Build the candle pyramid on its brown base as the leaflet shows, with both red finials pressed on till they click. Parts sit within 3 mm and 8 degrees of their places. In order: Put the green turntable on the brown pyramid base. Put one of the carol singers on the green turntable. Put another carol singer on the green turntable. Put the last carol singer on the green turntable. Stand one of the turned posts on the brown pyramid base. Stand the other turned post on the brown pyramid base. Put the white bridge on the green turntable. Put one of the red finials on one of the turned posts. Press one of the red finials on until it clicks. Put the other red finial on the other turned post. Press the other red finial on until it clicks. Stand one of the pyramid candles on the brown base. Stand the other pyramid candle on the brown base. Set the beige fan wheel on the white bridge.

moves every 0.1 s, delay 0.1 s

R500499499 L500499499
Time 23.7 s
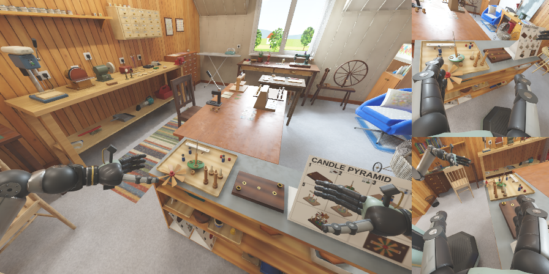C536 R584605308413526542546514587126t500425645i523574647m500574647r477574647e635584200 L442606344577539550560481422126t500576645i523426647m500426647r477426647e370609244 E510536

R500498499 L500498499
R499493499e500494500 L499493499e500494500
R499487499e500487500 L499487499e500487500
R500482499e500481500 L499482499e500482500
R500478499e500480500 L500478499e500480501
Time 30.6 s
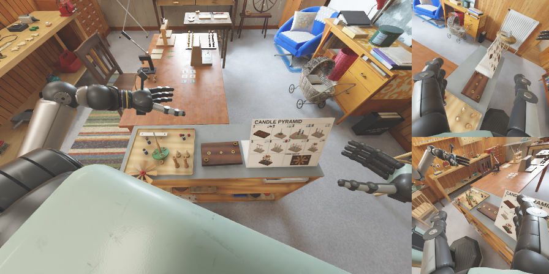C556 R598598293423526559563515576126t500425645i523574647m500574647r477574647e627578177 L467599357586539533543481412126t500576645i523425646m500426647r477425646e376602273 E522556

Li500482490r500482490
Li500479487r500479487
Li500485489r500485489
Li500490492r500490492
hold
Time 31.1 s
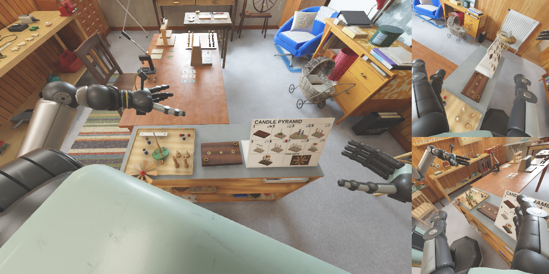C556 R598598293423526559563515576126t500425645i523574647m500574647r477574647e627578177 L467599357586539533543481412126t500576645i523401632m500426647r477401632e376602273 E522556

hold
L497504499499498501500t500497500m500503500
L494509498498495502500t500494500m500506500
L489516497497491503500t500491500m500509500
L485523497495488505500t500490500m500510500
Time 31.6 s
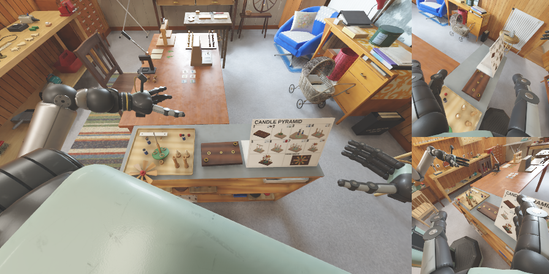C556 R598598293423526559563515576126t500425645i523574647m500574647r477574647e626578177 L465602356583542536548480414123t500571645i523398629m500431647r477398629e376603271 E522556

L482528496494486506500t500490500m500511500
L482530496494485506500t500492500m500511500
L482531497493484506500t500493500m500511500
L482530497494484506500t500494500m500511500
L482530497494484506500t500494499m500511500
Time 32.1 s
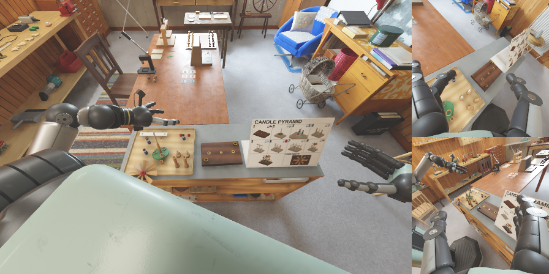C556 R598598293423526559563515576126t500425645i523574647m500574647r477574647e627578177 L455618355566555551571477434094t500559646i523398629m500447647r477398629e378607259 E522556

L482530497494484507500t500493499m500511500
L481530498493484507500t500492499m500511500e510510489
L481530498493485506500t500491500m500512500e529527491
L482530498494485506500t500491500m500512500e543537493
L483530498494484507500t500491500m500511500e542532494
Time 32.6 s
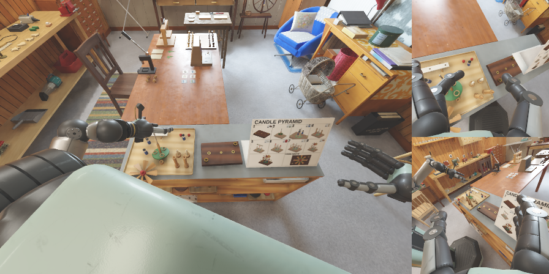C556 R598598293423526559563515576126t500425645i523574647m500574647r477574647e627578177 L445636354542568560590480460068t500549645i523398629m500464647r477398629e386614251 E522556

L483530498493484507500t500491500m500505500e531521494
L482530498493485507500t500491500m500504500e520511494
L481531498494485506500t500490500e517508493
L481531499494484506500t500489500
L482530499494484507500t500498500m500505499e523510494
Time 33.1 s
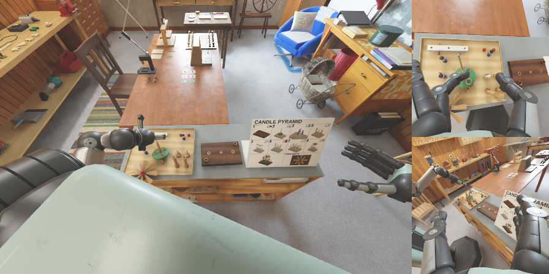C556 R598598293423526559563515576126t500425645i523574647m500574647r477574647e626578177 L434653353515579559599488490047t500537645i523398629m500472647r477398629e402625247 E522556

L483528499493485506500t500491498i500504503m500517495r500504503e534514496
L486525501490486505500t500498500i500499500m500500499r500499500e544520515
L491520503489489504500t500498500m500498501e550521534
L496511504492493503500t500498500m500491502e540514532
L498506502496496501500t500498500e528507519
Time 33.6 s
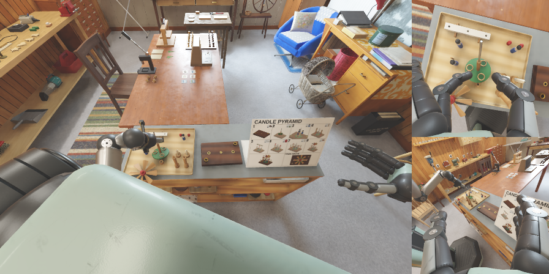C556 R598598293423526559563515576126t500425645i523574647m500574647r477574647e626578177 L427667354495589546599498515037t500531645i523398629m500476646r477398629e421633252 E522556

L498502500e527505507
Le530504500
L500499500e528502495
L500499500500500501500e522501492
Le515500491
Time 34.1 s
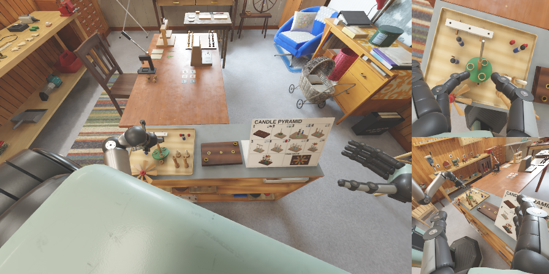C556 R598598293423526559563515576126t500425645i523574647m500574647r477574647e626578177 L427668354493590543598499517038t500529645i523398629m500473646r477398629e438636255 E522556

L498498500e511499490
Le508498489
Le505498488
Le503498489
L498500500499499500500
